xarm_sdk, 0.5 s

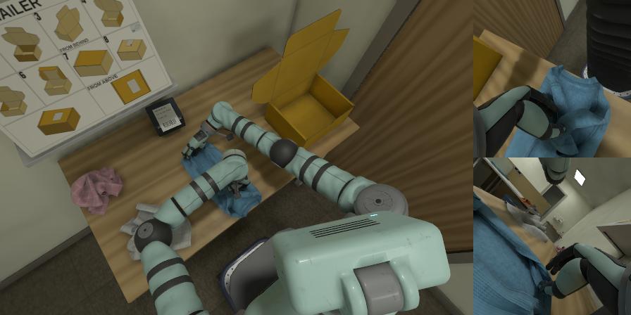R 610 -13 30, -3 43 -90, -6 90 43, 22, tips 13 22 104, 18 56 106, 3 57 106. L 401 -58 40, 10 49 -86, 17 85 50, 22, tips 13 -22 104, 18 -57 105, 3 -57 105. Base. Camera 196 116 897, 32 -28 -91, -60 -80 3
right.set_servo_cartesian([610.4, -13.4, 29.8, 154.4, 0.0, -176.0])
right.set_gripper_position(234)
right.move_thumb(13.0, 21.9, 104.2)
right.move_index(17.6, 56.4, 105.7)
right.move_middle(3.5, 56.9, 105.6)
left.set_servo_cartesian([401.1, -57.9, 39.9, 149.8, 0.0, 168.7])
left.set_gripper_position(233)
left.move_thumb(13.0, -22.0, 104.4)
left.move_index(17.8, -56.5, 105.0)
left.move_middle(3.5, -56.9, 105.2)
base.move(0.0, 0.0, 0.0)

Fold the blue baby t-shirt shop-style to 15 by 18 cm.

right.set_servo_cartesian([607.8, -13.1, 30.2, 154.4, 0.0, -176.0])
right.set_gripper_position(239)
right.move_thumb(12.9, 21.0, 104.5)
right.move_middle(3.4, 57.3, 105.1)
left.set_servo_cartesian([401.2, -57.2, 39.3, 149.8, 0.0, 168.7])
left.move_thumb(12.7, -21.4, 104.2)
left.move_index(17.5, -56.4, 105.8)
left.move_middle(3.2, -57.4, 105.3)
base.move(0.0, 0.1, 0.0)
